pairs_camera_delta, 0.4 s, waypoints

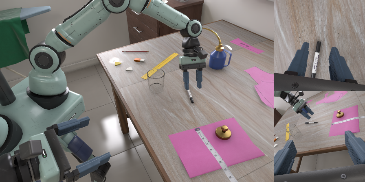R -100 112 448, 78 -22 59, 55 68 -48, 94. L 230 -22 799, 11 96 25, -99 10 3, 40. Camera 593, -9 -76 -64

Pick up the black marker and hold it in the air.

L: position x=+3 y=+28 z=+17
